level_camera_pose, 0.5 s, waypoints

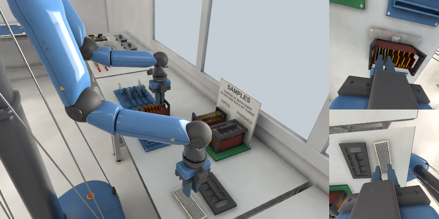R 94 596 457, 0 100 0, -86 0 -52, 20. L -14 582 968, 0 100 0, -91 0 -42, 11. Base. Camera 1478, 1 54 84, 100 -2 0
R523649364500600500414500448020 L496645492500600500409500458011 B500500500

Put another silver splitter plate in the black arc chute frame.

L494641497500600500409500458009
